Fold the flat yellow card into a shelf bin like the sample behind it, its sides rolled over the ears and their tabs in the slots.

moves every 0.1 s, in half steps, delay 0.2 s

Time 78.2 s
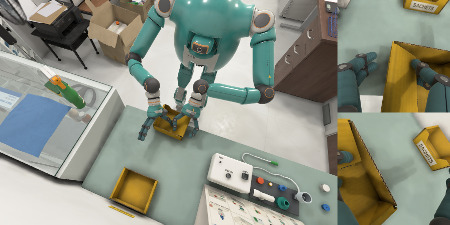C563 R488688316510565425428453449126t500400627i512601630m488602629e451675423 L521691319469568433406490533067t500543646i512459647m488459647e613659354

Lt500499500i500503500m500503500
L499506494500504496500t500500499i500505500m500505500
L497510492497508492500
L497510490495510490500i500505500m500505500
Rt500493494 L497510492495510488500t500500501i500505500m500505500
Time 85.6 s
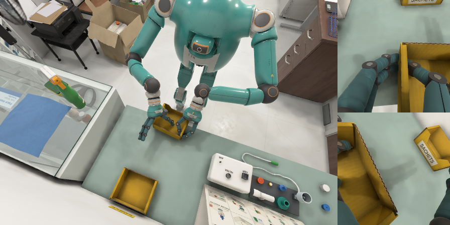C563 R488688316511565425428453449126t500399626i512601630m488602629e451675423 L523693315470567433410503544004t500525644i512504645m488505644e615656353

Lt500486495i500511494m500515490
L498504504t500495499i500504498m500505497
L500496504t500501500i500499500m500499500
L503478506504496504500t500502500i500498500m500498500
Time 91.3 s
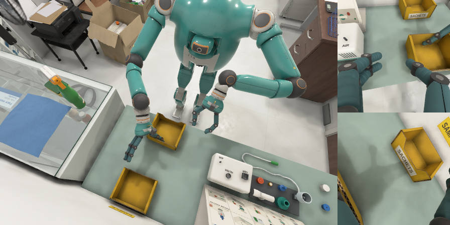C563 R475685293507564424430449451126t500397626i512601630m488602629e456665409 L539671318461567437415500552046t500532645i512469647m488469647e636643352

R508466523e481492508 L512498501498506498500t500502500i500497500m500498500
R513430545e465486516 L526492501496510496500t500511500i500489500m500489500
R503410552 L534488500493512495500t500519500i500481500m500481500
R491414553502504498500 L534490498493512495500t500524500i500475500m500475500
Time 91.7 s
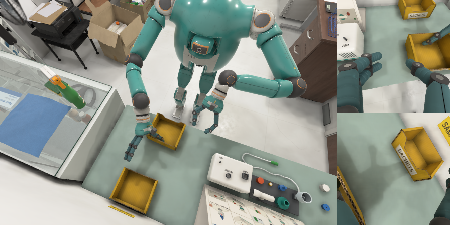C563 R476683294507564424430449451126t500398626i512601630m488602629e454664410 L540671318460567437416501554047t500533645i512469647m488469647e637643352

R475428567500510498500 L534488494495512494500t500525500i500473500m500476500
R465448584500514498500 L532486495495512494500t500522500i500477500m500480500
R458458595502514496500 L530484495493512495500t500513500m500485499
R459460591502514496500 L528484497493512495500t500507499i500494499
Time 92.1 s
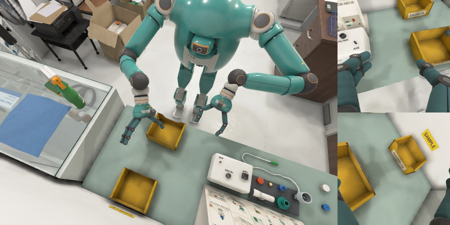C563 R474664307504564423428449453126t500398626i512601630m488602629e446661414 L548668318457565438421507561098t500558646i512443647m488443647e647638355

R472474563502510498500 L518488500496510496500t500504499
R485488532502506500500 L508492501498506496500
R495496511 Lt500501500
R498500502 L502500500
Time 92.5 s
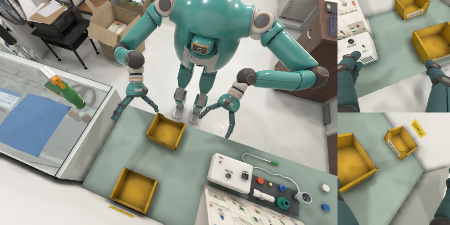C563 R467656325498564423423450460126t500398626i512601630m488602629e438661425 L553664317454564438427512567126t500572646i512429647m488429647e654633359

hold
hold
hold
hold
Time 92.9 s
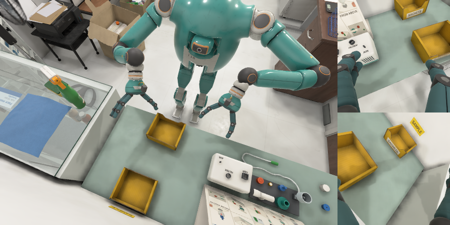C563 R466656327498564423422451461126t500398626i512601630m488602629e437661425 L553664317454565439428513568126t500573645i512429646m488429647e654633359

R500500498 L498500500
R500498498 L498498500
hold
hold
hold
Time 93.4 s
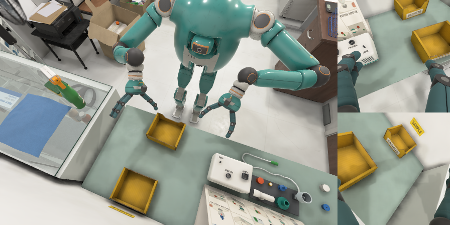C563 R466655327498564424422451461126t500398626i512601630m488602629e437660425 L553663317454565439428513568126t500573645i512429646m488429647e654633359

hold
hold
hold
hold
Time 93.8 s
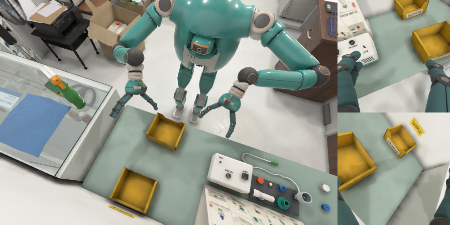C563 R466655327498564424422451461126t500398626i512601630m488602629e437660425 L553663317454565439428513568126t500573645i512429646m488429647e654633359

hold
hold
hold
hold
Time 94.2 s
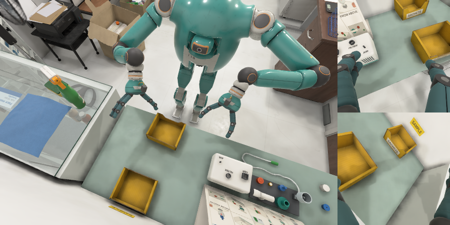C563 R466655327498564424422451461126t500398626i512601630m488602629e437660425 L553663317454565439428513568126t500573645i512429646m488429647e654633359

done
